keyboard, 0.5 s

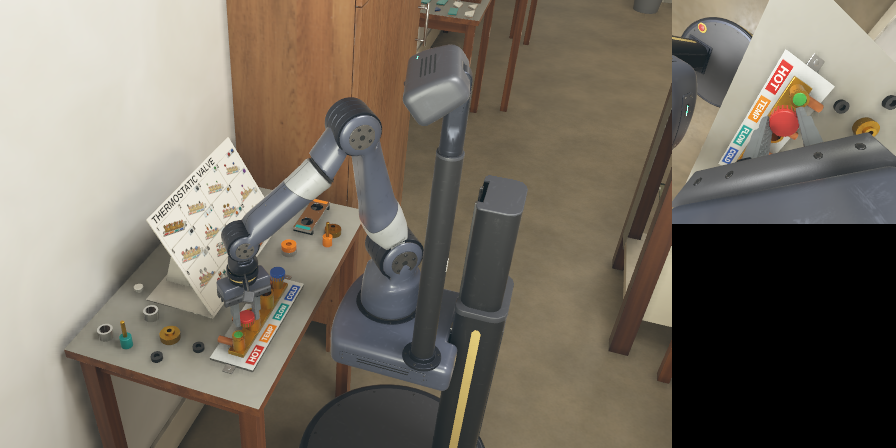R -178 1126 1165, 1 100 1, -85 1 -52, 37. Base. Camera 1218, 2 59 81, 100 -3 0

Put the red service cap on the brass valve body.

> a15 f8 s22 q15 x9
